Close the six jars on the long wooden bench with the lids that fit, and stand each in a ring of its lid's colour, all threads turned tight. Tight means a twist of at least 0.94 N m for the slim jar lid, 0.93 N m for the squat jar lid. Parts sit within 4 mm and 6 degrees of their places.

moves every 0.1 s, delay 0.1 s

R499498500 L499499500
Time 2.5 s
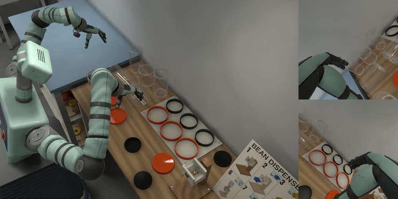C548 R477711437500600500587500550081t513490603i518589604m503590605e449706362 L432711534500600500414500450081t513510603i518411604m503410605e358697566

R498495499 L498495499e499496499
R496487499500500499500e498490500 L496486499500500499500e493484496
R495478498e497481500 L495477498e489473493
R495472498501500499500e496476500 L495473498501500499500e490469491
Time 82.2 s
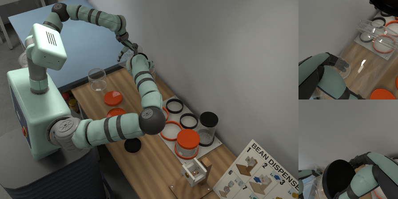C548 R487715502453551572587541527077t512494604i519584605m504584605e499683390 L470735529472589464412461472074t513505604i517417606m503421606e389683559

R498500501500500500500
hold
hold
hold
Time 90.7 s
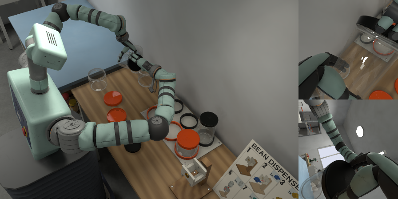C548 R483720509460548578442421518078t514492604i518582605m503582606e504710402 L470735528473589463413461471073t510504604i517417606m502420607e389682558

R499500501476525540500
R499500500475525539500
R498500500475525539500
R498501501475526539500
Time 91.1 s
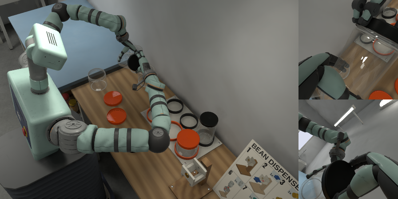C548 R483720509459552575507420560078t514491604i518582605m503581606e504713391 L470735528473589462413461471073t511504604i517417606m503420607e389682558

R498501500475526539500t502544500m501491500
R497501500476525540500
R497501500476525540500
R497501501476525538500e503480521
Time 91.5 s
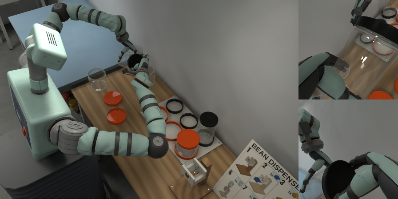C548 R483721509455554571568469567078t512492604i518582605m503582606e503722391 L470735528473589462413461471073t511504604i517417606m502420607e389683559

R497500501477523535500
R497500500479521532500
R497499500484516524500
R497499500489511516500
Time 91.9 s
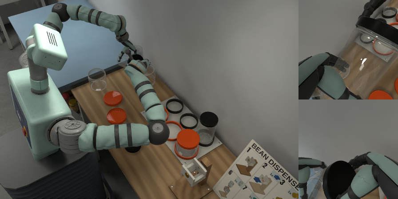C548 R483721509451553570587527541077t506492603i519582605m504583605e504712399 L470735528472588462413460471073t511504604i517417606m502420607e389683559

R497500500494506509500t512543501i496463497m500489500
R497500500497502504500t515543501
Rt517544501
Rt518544501m498489501
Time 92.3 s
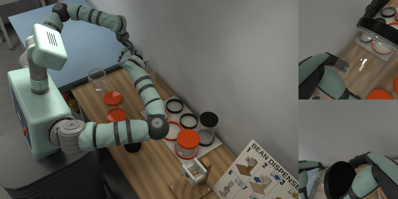C548 R483721509451553570587537533077t502493603i520582606m505583605e504707401 L470735528471588462413460472073t510504604i517417606m502420607e390683558

R498500500498501503500t519544500m498489500 Lt507453495i500521502
R498500501495505510500
R498500502492509515500t519545500
R498501502493507511500
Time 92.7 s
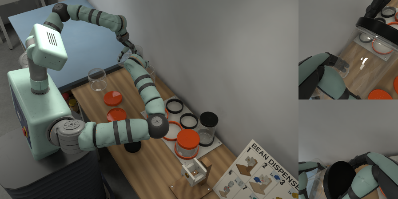C548 R483721509450552570585545527077t505492603i519582605m504583606e504706402 L470735528471588462413459472073t510504604i517417606m502420607e390683558

R498500502496503506500t520546500i496463497
hold
Rt522546499m498490500
hold
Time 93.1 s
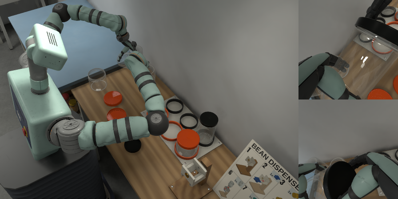C548 R483721509450552569583550523077t505492603i519582606m504582605e503704404 L470735528470587462413459472073t510504604i517417606m502420607e390683558

R498501501498502504500 Lt509453495
R498501501497503505500
Rt522547499i496464497m498490500
R498500501
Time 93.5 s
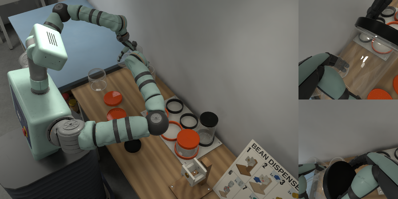C548 R483721509450552569583552522077t506492603i519582605m504582605e503704404 L470735528470587462413458472073t510504604i517417606m502420607e390683558

hold
hold
R499499500501499498500
R500498500504496494500t521548498m499491500
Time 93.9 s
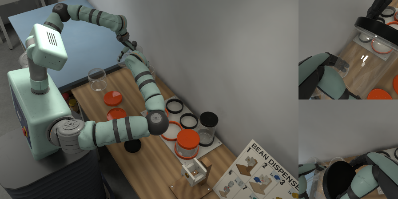C548 R483721509450552569583551523078t509491603i517582605m502582605e503704404 L470735528470587462413458473073t510504604i517417606m503420607e390683558

R500498500505495492500
R499499500505495492500t517549498i499465498
R499500500503498496500
Rt509549498m501494501
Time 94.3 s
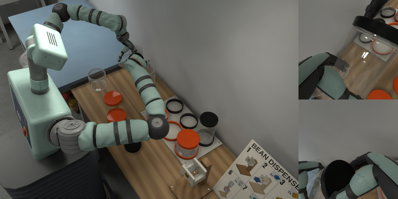C548 R483721509450553569586537535077t520491604i514582605m501580605e504707401 L470735528471588462413460472073t511504604i517417606m503420607e390683558

Rt506548499i501464498 Lt508453495i499521502
Rt504548499
R500498501498501500500 L501498497500499498500
R505494500490501494500t503547499m501493500 L509502491493498492500
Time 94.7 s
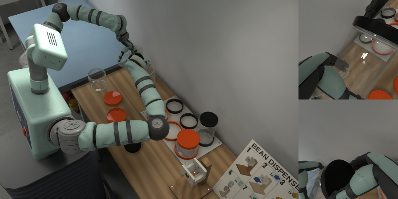C548 R483721509450553569586536535077t519491604i515582605m501581606e504708401 L470735528472588462413460472073t512504604i516417606m503420607e390683559

R512489499481500488500 L519506485484497486500
R516485501473499482500t502547499m502492500 L528509480475497481500
R518484502468499477500 L535510475470497476500
R518485503466499475500t501547499i501463498 L538508473467496475500
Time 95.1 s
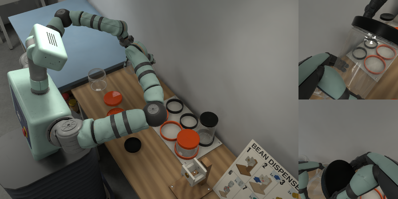C548 R490717508463580547592527528077t517492604i515583605m501581606e502695407 L481738521491576436406473480073t512504604i516417605m503420607e389693562

R517488504466499475500 L539506471467496476500
R514492503471499478500t500547499 L535503474472496479500
R511495502478499482500 L527500479478496483500
R506497500487500489500t499546499 L515499486487497490500
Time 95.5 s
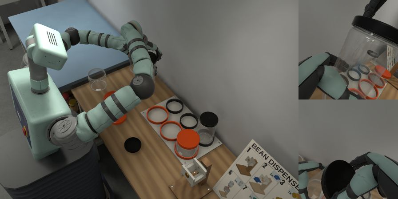C548 R499713508492600504597506523077t516492604i516583605m502581606e491679425 L497741510515539409402497483073t513504604i516417606m503420607e395720561

R501498498 L505498493
hold
Lt504453495
Rt500546499i500462497m502491500 Lt503464499i500516502m500517498
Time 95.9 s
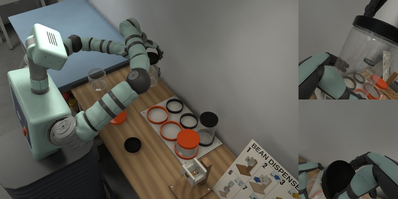C548 R500713508498600497597503523077t513492604i516583605m502582606e487677430 L500740508519531407402502481073t514504604i516417606m503420607e396730559

Lt501488501i500505501m500506500
Lt501500500i500499500m500499500
Lt501501500m500499500
Lt501502500i500501501m500499500
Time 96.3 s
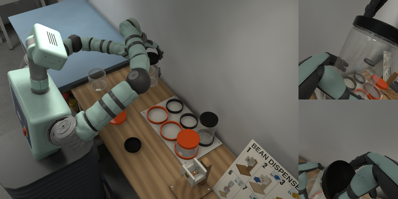C548 R500713508498600497597502522077t512492604i516583605m502582606e487677430 L500740508519531407402502481079t513506604i516413604m503417607e396729559

Lt501501501i500501501
Lt501504500i500499500m500495500
Rt500546499 Lt501508497i501493496m500488496
Lt501509495i502489493m500488495
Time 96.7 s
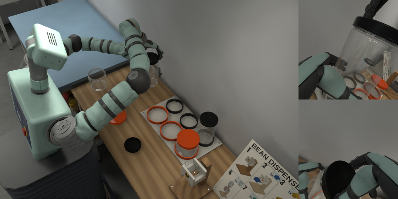C548 R500713508498600497597502522077t511492604i516582605m502582606e487677430 L500740508519531407402501481081t512513602i516409603m503414607e396729559

Lt501507495i502489492
Li502491492
Lt500499500i501499497
Lt499497501i500504502m501499499
